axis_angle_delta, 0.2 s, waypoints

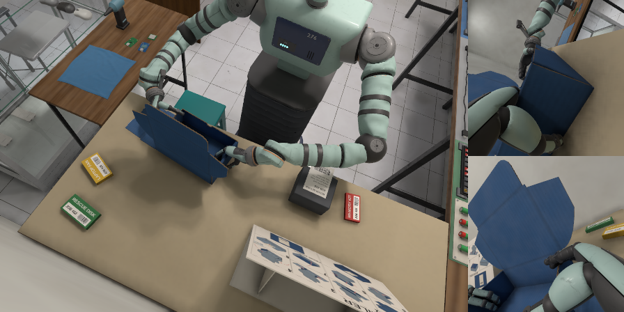R 500 -259 74, 7 98 -19, 100 -5 8, 79, tips 15 -6 104, 18 84 106, 6 87 105. L 527 -42 20, 36 -27 -89, 3 96 -28, 18, tips 13 -24 104, 18 -55 105, 3 -54 105. Base. Camera 929 127 905, -45 -15 -88, -47 88 9

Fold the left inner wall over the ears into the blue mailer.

right position: 0.1 0.0 -0.2; rotation: -0.77 0.60 0.20 0.1; gripper: 8.0; thumb: -0.3 -0.1 0.0; index: 0.0 0.2 -0.1; middle: -0.2 -0.1 0.0
left position: 0.2 0.0 -0.4; rotation: -0.28 -0.96 -0.04 1.8; gripper: 1.9; thumb: 0.0 0.0 0.0; index: 0.0 -0.1 0.0; middle: 0.0 0.0 0.0
base: 0.0 0.0 0.0
